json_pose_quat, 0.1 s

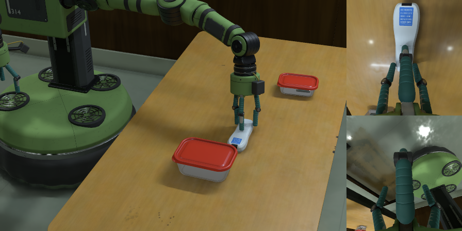R 408 66 84, 0 0 -100, 0 -100 0, 102. L 272 790 27, 24 10 -97, 47 -88 3, 49. Camera 1647 1097 951, -79 -30 -54, -35 94 -2
{"right": {"position": [0.408, 0.066, 0.084], "rotation": [0.001, -1.000, 0.000, 0.000], "gripper": 0.102}, "left": {"position": [0.272, 0.790, 0.027], "rotation": [0.019, -0.961, -0.244, -0.130], "gripper": 0.049}}

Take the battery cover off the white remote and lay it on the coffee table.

{"left": {"position": [0.271, 0.789, 0.018], "rotation": [0.018, -0.961, -0.244, -0.128], "gripper": 0.030}}
